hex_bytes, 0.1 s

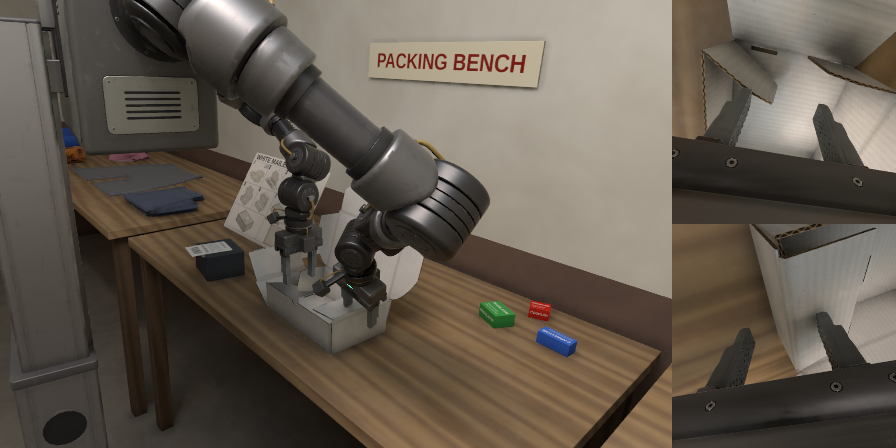R 70 496 907, 8 90 43, -67 -27 69, 63. L -72 495 1077, 2 100 2, 77 -3 63, 63. Base. Camera 583, 1 32 95, 100 -4 0

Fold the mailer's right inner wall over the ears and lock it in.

80980682C8DB7B47D26BC8008008008008008006CC800800800
